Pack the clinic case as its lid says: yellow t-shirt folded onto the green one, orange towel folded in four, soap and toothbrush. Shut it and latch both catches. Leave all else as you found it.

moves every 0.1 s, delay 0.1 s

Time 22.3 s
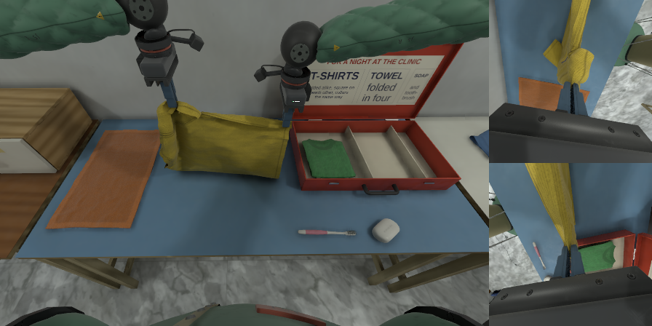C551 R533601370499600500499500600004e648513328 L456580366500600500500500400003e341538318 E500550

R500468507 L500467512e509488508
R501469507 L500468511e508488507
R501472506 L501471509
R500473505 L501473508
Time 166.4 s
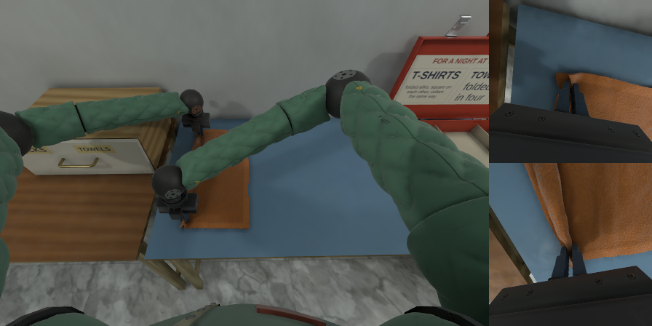C551 R453669325496600500600504501008e569576363 L452669429495597526600505500005e362583334 E500550

R504487499500500507500 L504486499500500507500
R505486499500500508500 L505486499499500508500
R507485499500500508500 L507485499500500509500
R509485499500500509500 L509484499500499509500
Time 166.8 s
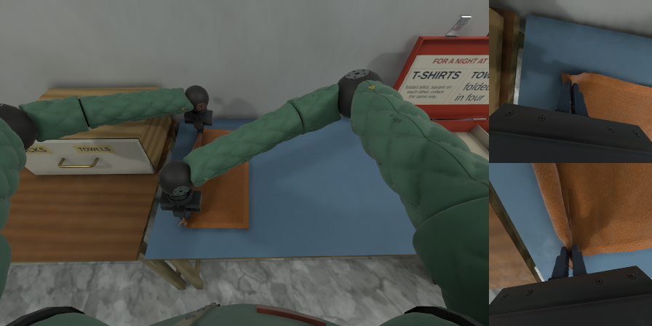C551 R454664325485599499599515501008e578575362 L453664429485595526599515500004e367580338 E500550

R512485499500500510500e534500495 L512485498500499510500
R514486499500500510500 L514485499500500510500
R516488499500500510500 L516487499500500510500
R517491498500500509500 L517490499500500510500
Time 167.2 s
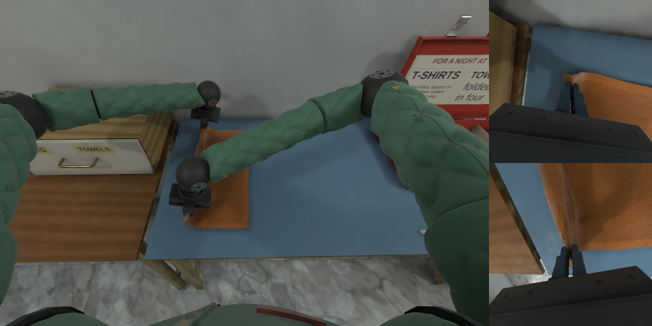C551 R459658325471596499596529501008e593576360 L458658429472592526596529501004e375576344 E500550

R520492499500500509500 L521491500500500510500
R522492499500500509500e544504486 L522492499500500509500
R522494499500500509500e543505484 L522494499500500509500
R522496499500500509500e543508481 L522495499500500509500
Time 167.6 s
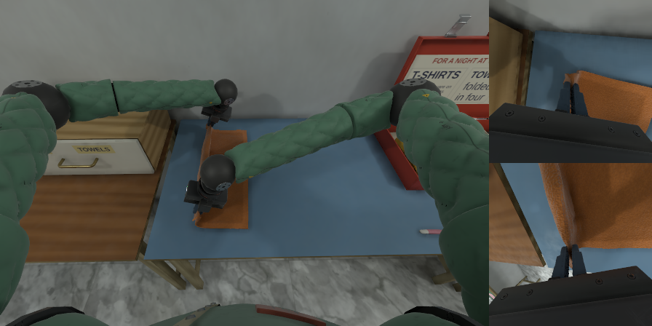C551 R466655325460592500592540500008e607578355 L466655429461588526592540501004e383575349 E500550

R522500499500500509500e544510479 L523498499500500510500
R522503498500500510500e542510477 L522502499500500510500
R521505499500500510500e540509476 L522504499500500510500
R520506499500500509500e537509476 L520506499501500510500
